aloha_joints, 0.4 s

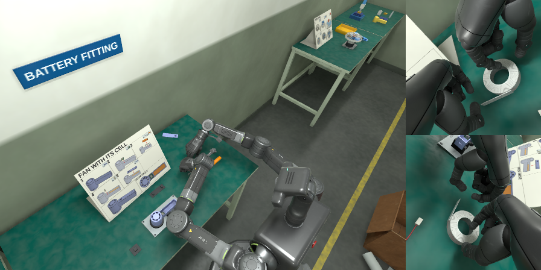R joints 87 19 -65 46 105 -81 -68, 635 -94 51, 0 6 -100, 0 100 6, 14, tips 15 27 124, 15 66 125, 6 44 74, -10 40 66, -21 39 59. L joints 83 10 -73 84 37 -91 72, 596 -15 45, 0 0 -100, -99 -10 0, 7, tips 17 -31 106, 18 -63 108, 6 -44 74, -10 -40 66, -21 -39 60. Torso joints 195. Base. Camera 94 526 1177, 42 -52 -74, -72 -69 8
[1.451, 0.178, -1.282, 1.465, 0.654, -1.589, 1.252, 0.07, 0.017, -0.031, 0.106, 0.018, -0.063, 0.108, 0.006, -0.044, 0.074, -0.010, -0.040, 0.066, -0.021, -0.039, 0.060, 1.516, 0.329, -1.138, 0.800, 1.829, -1.408, -1.178, 0.14, 0.015, 0.027, 0.124, 0.015, 0.066, 0.125, 0.006, 0.044, 0.074, -0.010, 0.040, 0.066, -0.021, 0.039, 0.059, 0.195, 0.000, 0.000, 0.000]

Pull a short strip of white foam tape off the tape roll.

[1.427, 0.184, -1.291, 1.468, 0.634, -1.569, 1.259, 0.07, 0.017, -0.031, 0.106, 0.017, -0.062, 0.108, 0.007, -0.044, 0.074, -0.010, -0.040, 0.066, -0.021, -0.039, 0.059, 1.516, 0.329, -1.138, 0.799, 1.829, -1.408, -1.178, 0.15, 0.015, 0.027, 0.124, 0.015, 0.067, 0.125, 0.006, 0.044, 0.073, -0.010, 0.040, 0.066, -0.021, 0.039, 0.059, 0.195, 0.000, 0.000, 0.000]
